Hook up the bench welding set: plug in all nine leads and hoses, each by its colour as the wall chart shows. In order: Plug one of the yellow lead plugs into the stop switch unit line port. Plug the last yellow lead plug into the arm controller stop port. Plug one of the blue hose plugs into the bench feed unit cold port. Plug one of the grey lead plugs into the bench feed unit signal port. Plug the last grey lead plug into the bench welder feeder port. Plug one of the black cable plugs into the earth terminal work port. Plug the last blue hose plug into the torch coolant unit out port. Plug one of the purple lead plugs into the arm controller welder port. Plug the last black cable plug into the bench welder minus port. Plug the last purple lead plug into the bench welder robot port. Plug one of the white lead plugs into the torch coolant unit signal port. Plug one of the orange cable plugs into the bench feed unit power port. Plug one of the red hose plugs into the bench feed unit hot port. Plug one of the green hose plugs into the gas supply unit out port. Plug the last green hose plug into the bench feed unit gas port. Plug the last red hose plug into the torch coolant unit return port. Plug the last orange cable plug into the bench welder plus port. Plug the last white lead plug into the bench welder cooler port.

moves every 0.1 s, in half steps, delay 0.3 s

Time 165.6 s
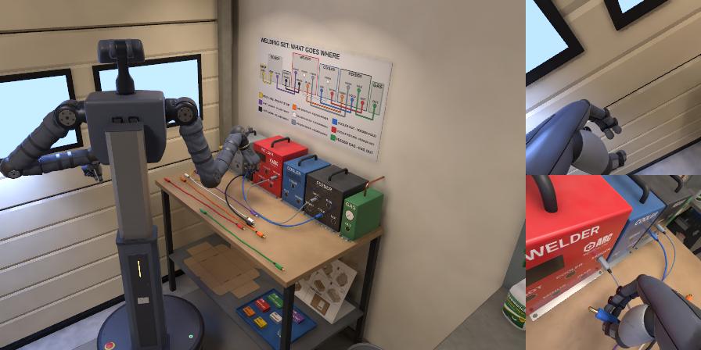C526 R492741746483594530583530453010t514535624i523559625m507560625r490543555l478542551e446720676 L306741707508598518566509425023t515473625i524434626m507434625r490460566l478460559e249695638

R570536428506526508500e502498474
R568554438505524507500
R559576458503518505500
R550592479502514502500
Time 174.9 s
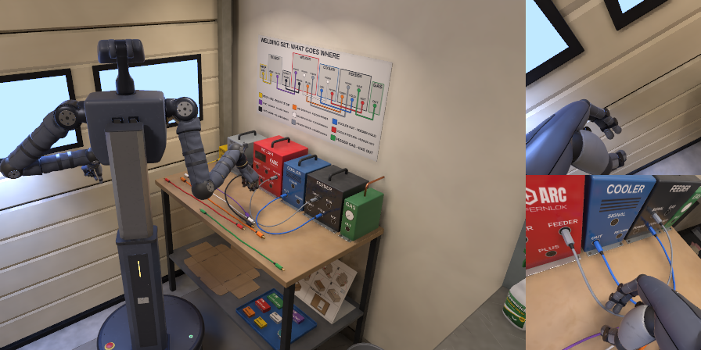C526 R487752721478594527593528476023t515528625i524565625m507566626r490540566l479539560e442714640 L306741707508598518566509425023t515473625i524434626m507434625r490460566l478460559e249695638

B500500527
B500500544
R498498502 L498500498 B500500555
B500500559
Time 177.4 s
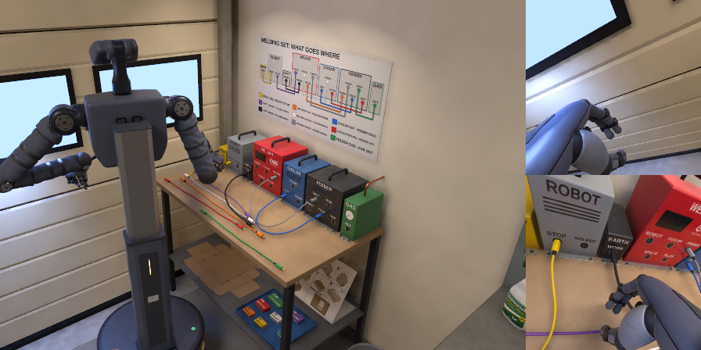C526 R434757782483597518596512525023t515528625i524565625m507566626r490540566l479539560e439720692 L293741690503598519582509443023t515473625i524434626m507434625r490460566l478460559e255695609

R430512574506482491500
R437512570506484491500
R462506542503490495500
R487500513
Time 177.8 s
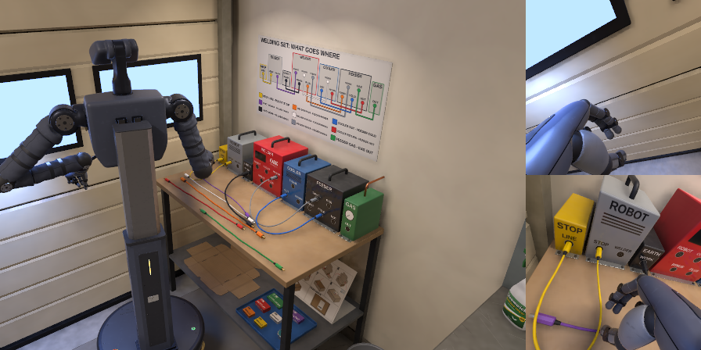C526 R419760799488597520593504537023t515528625i524565625m507566626r490540566l479539560e429720706 L293741690503598519582509443023t515473625i524434626m507434625r490460566l478460559e255695609

hold
hold
hold
R489522522489494495500
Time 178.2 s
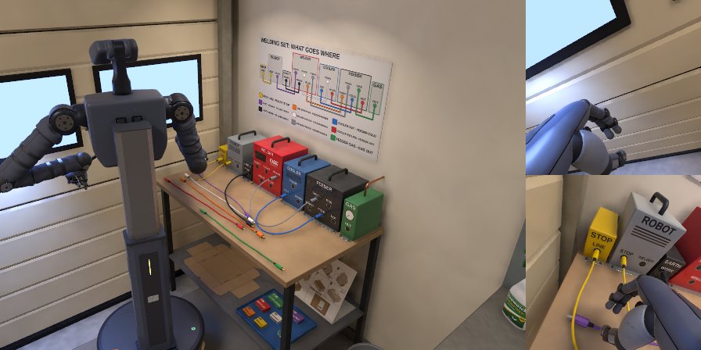C526 R412761807490597521590500543023t515528625i524565625m507566626r490540566l479539560e426719711 L293741690503598519582509443023t515473625i524434626m507434625r490460566l478460559e255695609

R480544541480486489500
R484558533485488493500e481482549
R495562513495496497500
R502552500
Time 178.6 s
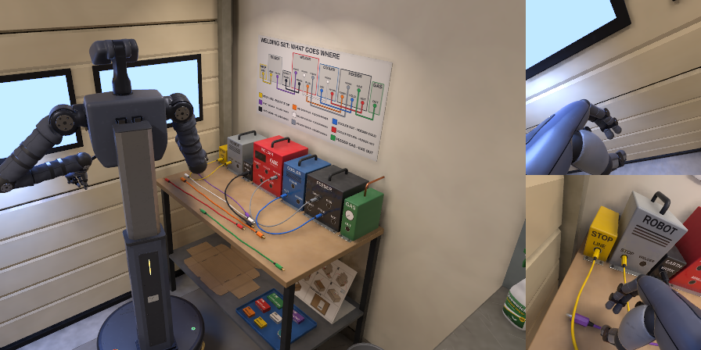C526 R411765810492598516589500546023t515528625i524565625m507566626r490540566l479539560e423717717 L293741690503598519582509443023t515473625i524434626m507434625r490460566l478460559e255695609

R500538500500500500500
R491518512
R484506525
R491504514
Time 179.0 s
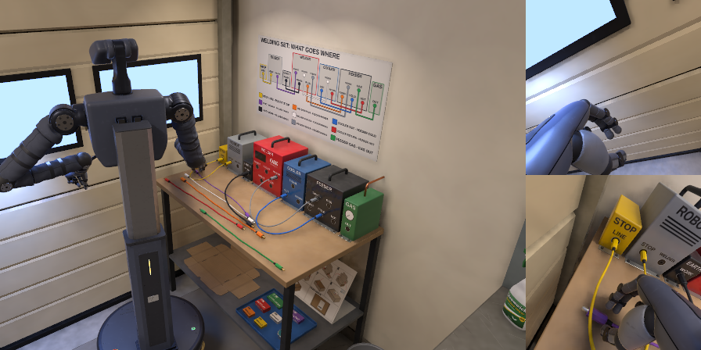C526 R409776813494599511587500549023t515528625i524565625m507566626r490540566l479539560e421716720 L293741690503598519582509443023t515473625i524434626m507434625r490460566l478460559e255695609

R500506498
R506506493m499501501
hold
hold
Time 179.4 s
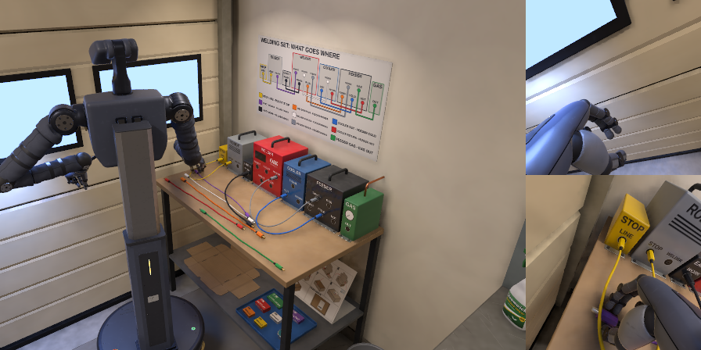C526 R407778816494599511587500549022t515528625i524565625m507565625r490540566l479539560e418715724 L293741690503598519582509443023t515473625i524434626m507434625r490460566l478460559e255695609

Rm500502501
Rt500505500i500496500m500498501
Ri500495500m500497501
Rt500505500i500495500m500496501
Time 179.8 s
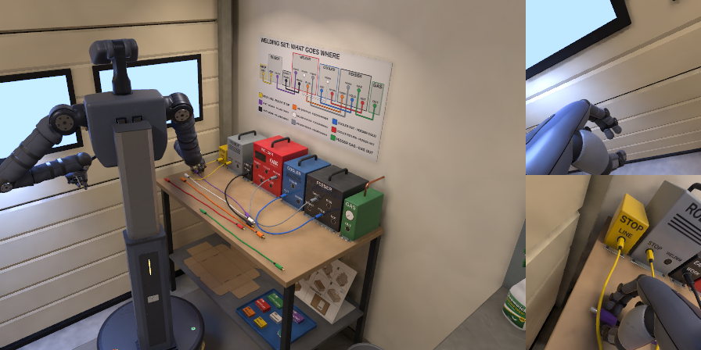C526 R408778815494599511587500549022t515528625i524565625m506564625r490540566l479539560e418715724 L293741690503598519582509443023t515473625i524434626m507434625r490460566l478460559e255695609

Rt500505500i500495500m500496500
Rt500501500i500495500m500495500
Rt500505498i500498499m500499499
Rt501513496i499495498m500496498r500500498l500500498
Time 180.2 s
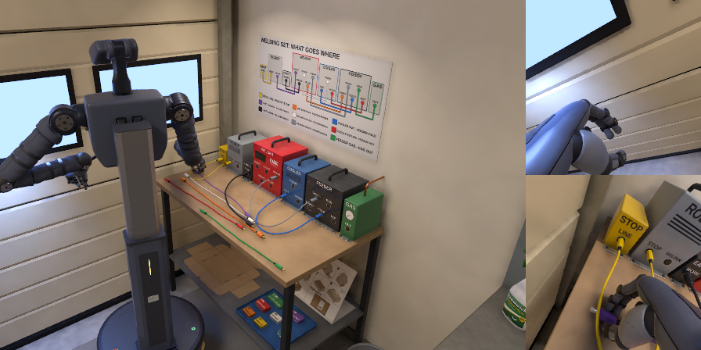C526 R408778815495599511587499549014t515532625i524561626m506562625r490540566l479539560e418715723 L293741690503598519582509443023t515473625i524434626m507434625r490460566l478460559e255695609

Rt502521493i498493497m500493497r500500497
Rt502521493i498491497m500492497l501500497
Ri498490497m499491497r500500497l501501497
Ri498490496r500500497
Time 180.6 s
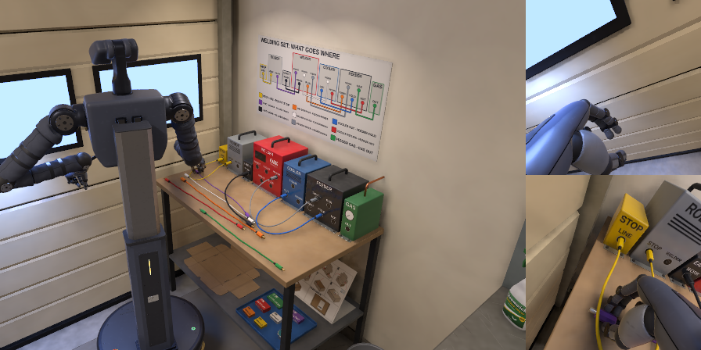C526 R408778815494599511587500549011t515533624i524559625m506561624r490540565l479539559e418715723 L293741690503598519582509443023t515473625i524434626m507434625r490460566l478460559e255695609

Rr500500497l500500498
Rr500500497l500500498
R501504494
R509502479r500501497l500501498
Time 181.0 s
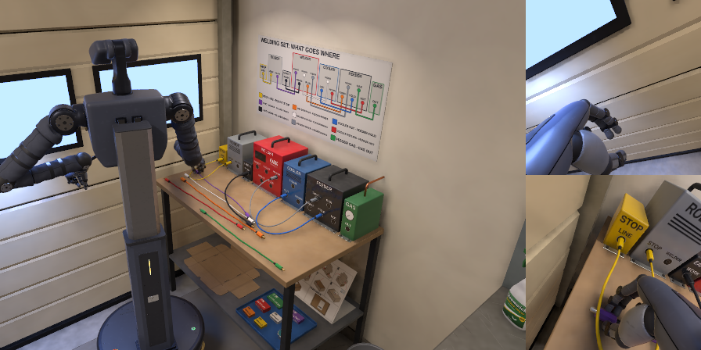C526 R408778815494599511587500549010t515534624i523559625m506560625r490540561l479540555e418715723 L293741690503598519582509443023t515473625i524434626m507434625r490460566l478460559e255695609

R518496465
R525474461
R525448465500502502500r500501499l500501498
R521440478497512503500
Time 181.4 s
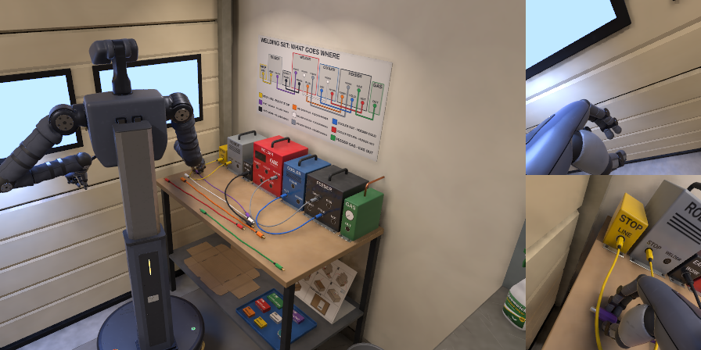C526 R409778813494599511587500549010t515534624i523559625m506560625r490541558l478540553e421716720 L293741690503598519582509443023t515473625i524434626m507434625r490460566l478460559e255695609

R518446494496524507500
R516460504496532509500r500501499
R518474504496534509500
R520482503496534509500e489492522
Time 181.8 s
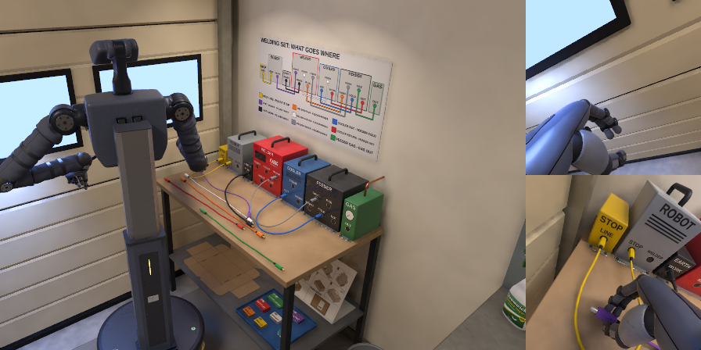C526 R414768806493599510590502543010t515534624i523559625m506560625r490542557l478541551e424718715 L293741690503598519582509443023t515473625i524434626m507434625r490460566l478460559e255695609

R522484501496534509500
R522486501498534510500
R518488502499534512500
R520490501500534510500
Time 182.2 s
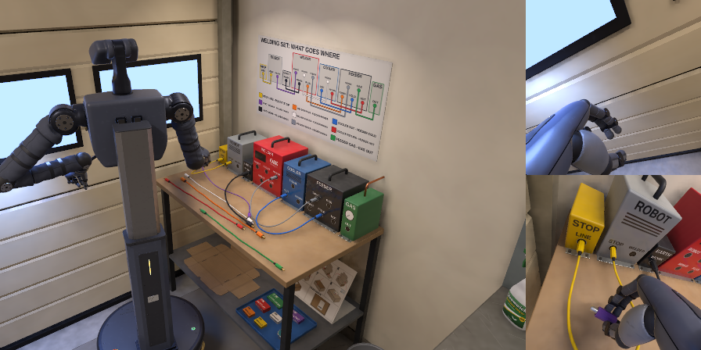C526 R418762807488599510598510519010t515534624i523559625m506560625r490542556l478541551e421716720 L293741690503598519582509443023t515473625i524434626m507434625r490460566l478460559e255695609

R520492501500534510500
R523494497500534510500
R525494498502534511500
R528496496502534509500
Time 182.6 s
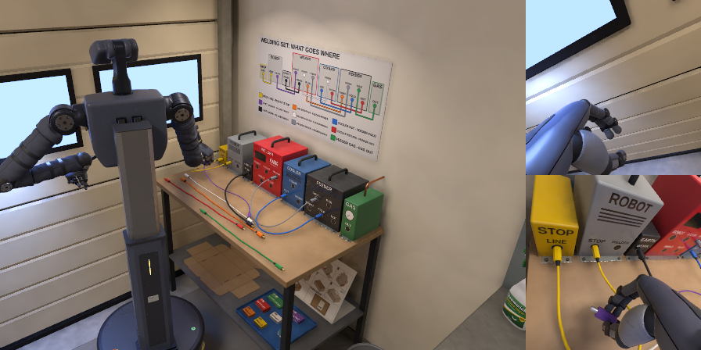C526 R422760807483598514598519493010t515534624i523559625m506560625r490542556l478541551e418715723 L293741690503598519582509443023t515473625i524434626m507434625r490460566l478460559e255695609

R530496495502534509500
R533498491504534509500
R536502488504534509500
R542508485504534509500
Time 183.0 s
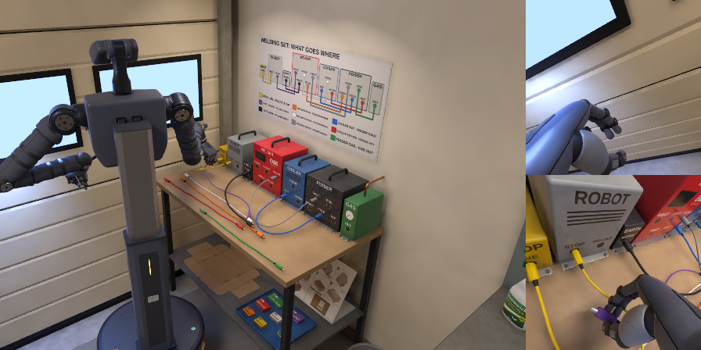C526 R428759807479596520591526468010t515534624i523559625m506560625r490542556l478541551e417714725 L293741690503598519582509443023t515473625i524434626m507434625r490460566l478460559e255695609

R549512483506534510500
R553518483506534508500
R558524491506534508500e519500496
R563536504507530506500
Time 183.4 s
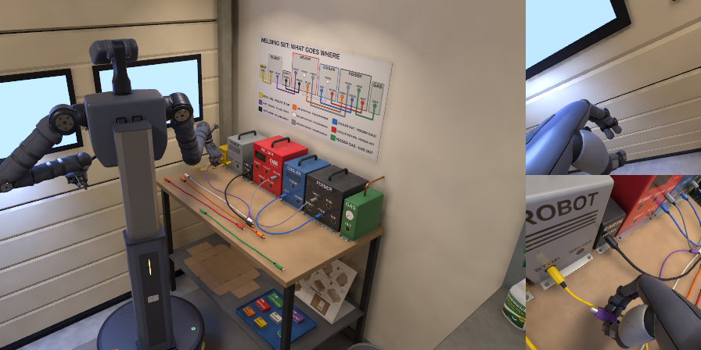C526 R437760805479593529577534447010t515534624i523559625m506560625r490542556l478541551e418715724 L293741690503598519582509443023t515473625i524434626m507434625r490460566l478460559e255695609

R562544514505522503500
R536528512502512502500
R511508505
hold
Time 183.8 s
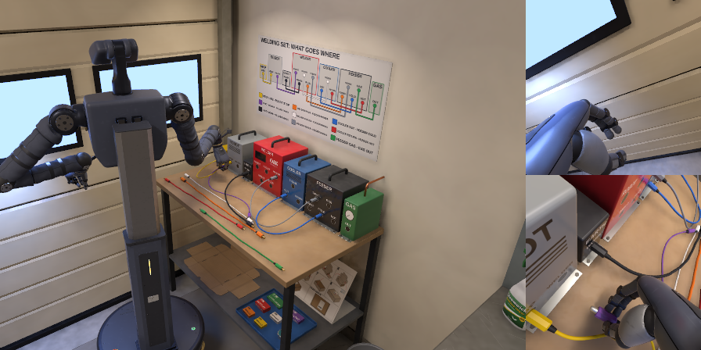C526 R448765804481591538562541433010t515534624i523559625m506560625r490542556l478541551e421714724 L293741690503598519582509443023t515473625i524434626m507434625r490460566l478460559e255695609

hold
hold
hold
R523498516500500502500
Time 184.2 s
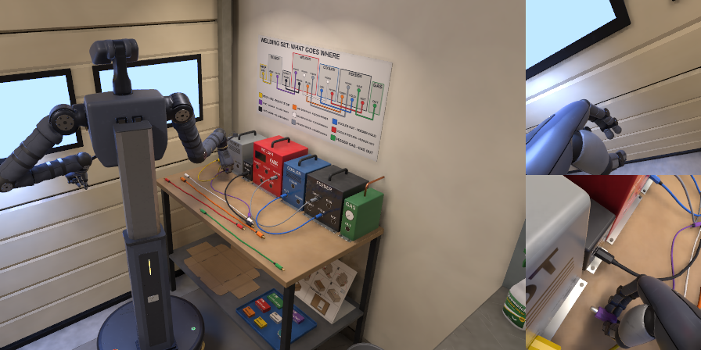C526 R453769805482590540558542430010t515534624i523559625m506560625r490542556l478541551e423712727 L293741690503598519582509443023t515473625i524434626m507434625r490460566l478460559e255695609

R540498530497500503500
R538498529497500503500
R526500522
R517498514
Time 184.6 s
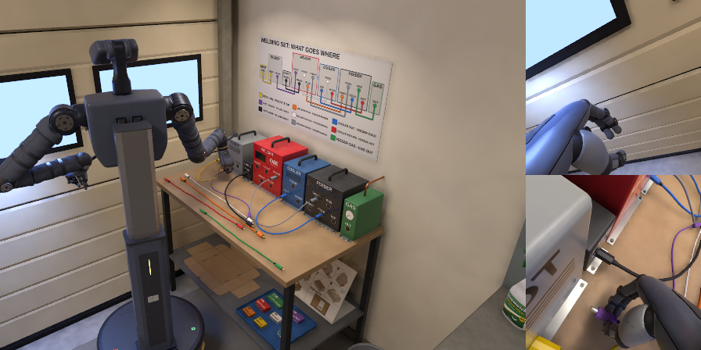C526 R456768807482590539558542430010t515534624i523559625m506560625r490542556l478541551e426709731 L293741690503598519582509443023t515473625i524434626m507434625r490460566l478460559e255695609

R510496509
R507498506
R507500506
R508500508
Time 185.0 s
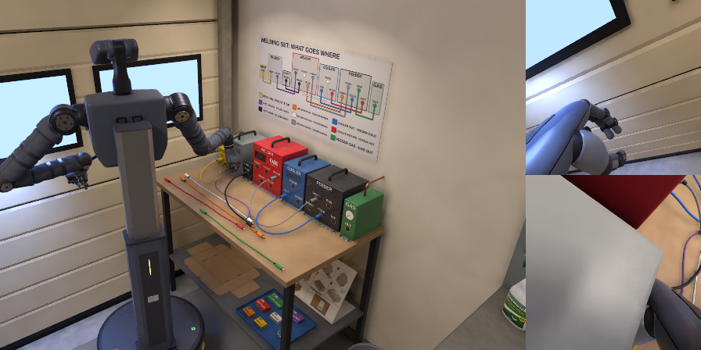C526 R461768812481590538557542430010t515534624i523559625m506560625r490542556l478541551e429706736 L293741690503598519582509443023t515473625i524434626m507434625r490460566l478460559e255695609

R508500508
R507498506
R505498503
hold
